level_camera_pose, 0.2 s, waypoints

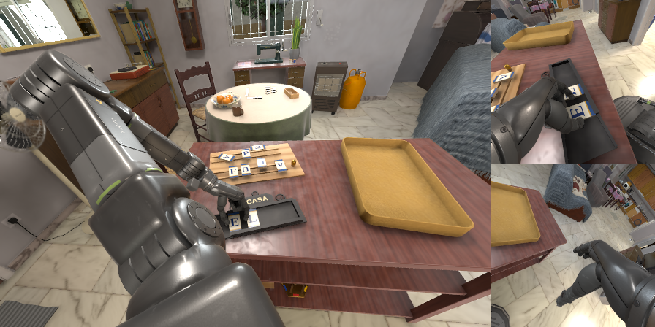R 424 152 26, 0 100 0, 88 0 47, 96, tips 15 -12 123, 21 106 124, 4 106 125, -13 107 122, -28 104 102. L -69 508 332, 11 90 -43, -98 3 -19, 28, tips 15 -17 124, 15 -77 126, 6 -44 72, -10 -40 64, -21 -40 57. Base. Head 62 38. Camera 1339, -5 64 77, 100 8 0
R606538256500600500588500547096t500500500i500500500m500500500r500500500l500500500 L483627333511590457402503481028t500500500i500500500m500500500r500500500l500500500 B500500500 E500500

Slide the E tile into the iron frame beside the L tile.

R606538256500600499588501547096 L483626333511590457402503481031t500503500i500497500r500500499 E499500
